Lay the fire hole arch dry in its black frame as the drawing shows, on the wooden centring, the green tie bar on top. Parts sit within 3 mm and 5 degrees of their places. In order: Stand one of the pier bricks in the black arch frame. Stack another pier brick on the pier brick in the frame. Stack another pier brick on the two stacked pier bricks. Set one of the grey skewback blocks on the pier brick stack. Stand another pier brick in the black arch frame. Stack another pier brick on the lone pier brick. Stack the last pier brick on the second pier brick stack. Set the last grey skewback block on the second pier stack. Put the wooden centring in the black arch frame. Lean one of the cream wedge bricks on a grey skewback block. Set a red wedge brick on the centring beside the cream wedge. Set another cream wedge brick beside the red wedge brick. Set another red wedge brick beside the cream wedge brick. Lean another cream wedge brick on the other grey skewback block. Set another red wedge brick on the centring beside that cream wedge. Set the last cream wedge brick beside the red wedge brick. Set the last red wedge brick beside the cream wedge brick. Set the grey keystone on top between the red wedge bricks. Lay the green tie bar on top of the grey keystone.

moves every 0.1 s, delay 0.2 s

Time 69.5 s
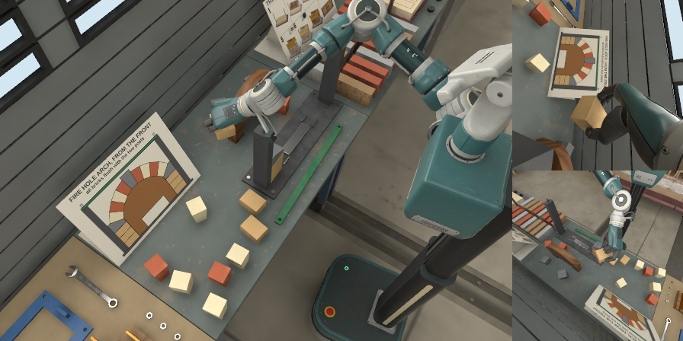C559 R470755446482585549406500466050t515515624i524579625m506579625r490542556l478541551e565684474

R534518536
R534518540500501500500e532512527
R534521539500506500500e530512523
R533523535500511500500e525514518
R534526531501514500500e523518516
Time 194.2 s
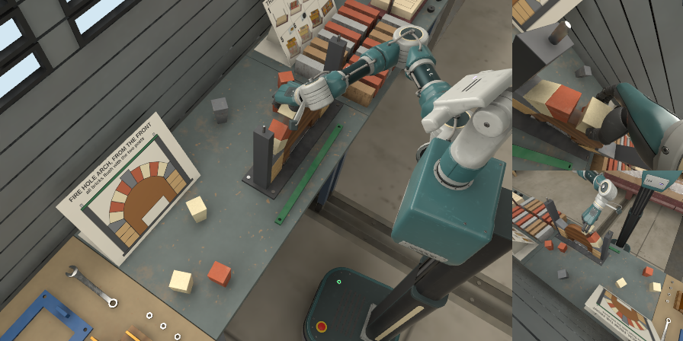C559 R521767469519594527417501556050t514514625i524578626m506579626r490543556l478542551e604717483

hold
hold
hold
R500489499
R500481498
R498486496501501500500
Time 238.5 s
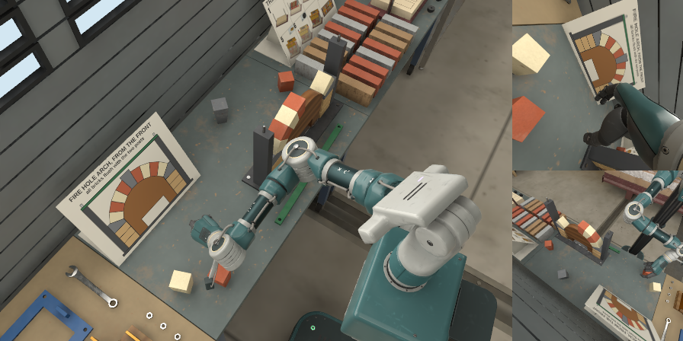C559 R462801371523585547411499545071t515504625i524589625m506590626r490540566l478539559e524745401

R505519453504501498500e484517460
R505518464503501498500e489513467
R503512480
hold
hold
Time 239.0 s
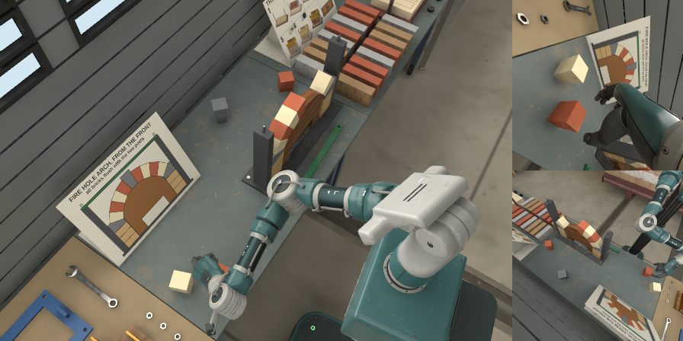C559 R464810350526582551411500546071t515504625i524589625m506590626r490540566l478539559e517753383

hold
hold
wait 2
R500501500
hold
hold
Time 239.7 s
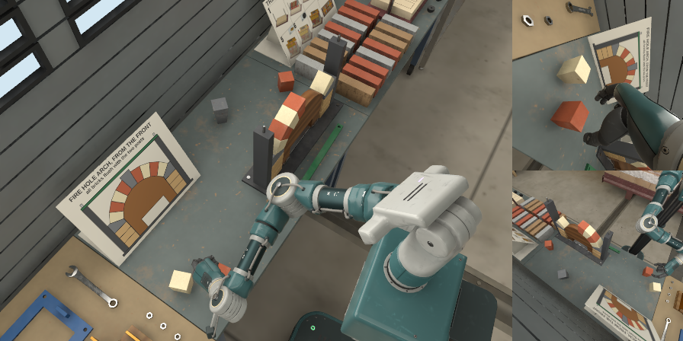C559 R464810350526582551411500546071t515504625i524589625m506590626r490540566l478539559e517753383

hold
R504511501
R507522503
R507529505500500499500
R504526505
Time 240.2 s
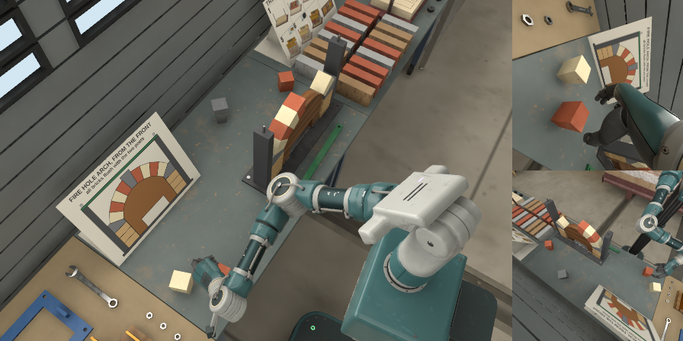C559 R465813351526582551411500546071t515504625i524589625m506590626r490540566l478539559e518755383

R503522503
R502517502
R501509501
hold
hold
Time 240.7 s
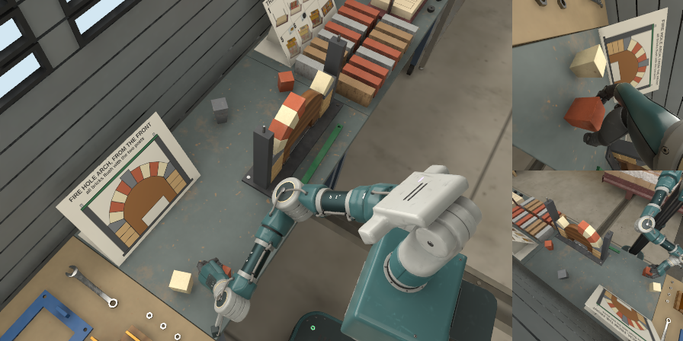C559 R467824354527582551411501546071t515504625i524589625m506590626r490540566l478539559e521759382

R501500499
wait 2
Rt500502500i500497500m500497500
Rt500508500i500492500m500492500
Rt500511500i500488500m500488500
Rt500511500i500488500m500488500
Rt500510500i500501500m500499500
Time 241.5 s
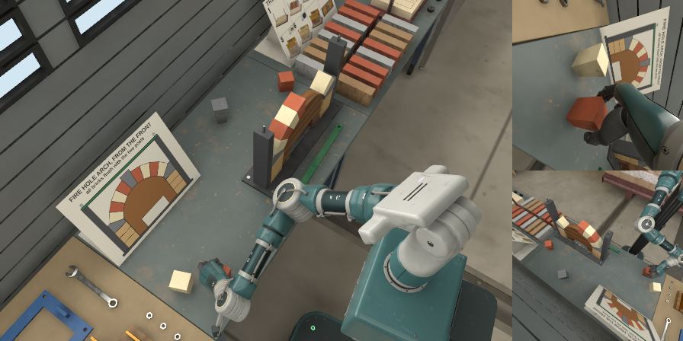C559 R467825354527582551411501546058t515510625i524583625m506583626r490540566l478539559e521759382

Rt501505500i500498500m500497499
Rt502520497i499491499m500491497r500500498l501500498
Rt503532492i498481497m500482495r500500497
Rt503537490i498479496m499480494l501500497
Rt503538489i498478496m499478494r500500497
Rr500500497l501500498
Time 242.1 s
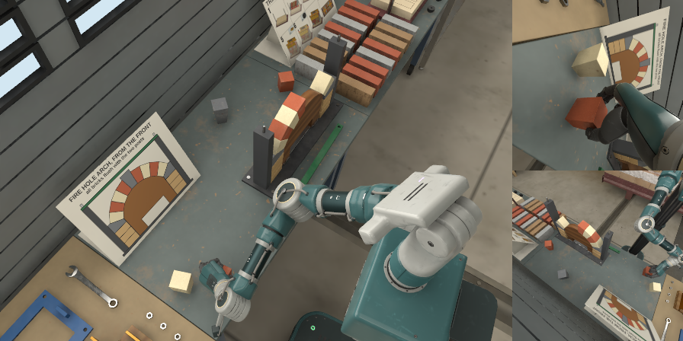C559 R467825354527582551411501546050t515515625i523579625m506579625r490540563l479539557e521759382

Rl500500498
Rr500500497l500500498
hold
R500494501r500501497l500501498
R500484505e497491510
R500472512e497485518
R499462520t502539488r500501499l500501498e500481525
R499457528e505478531
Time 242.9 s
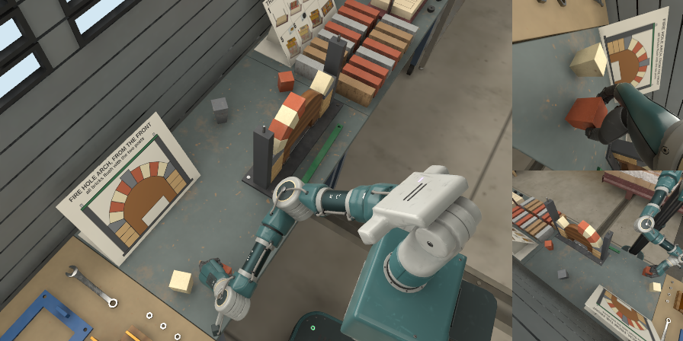C559 R466821355527582551411501546050t516514625i523579626m506579625r490541558l479540553e521756386

R499455534499500501500e508475535
R501456537498501501500r499501499l500501499e511474536
R500456539498501501500e514473536
R500456539497501501500e517473534
R500457540497501502500e520473533
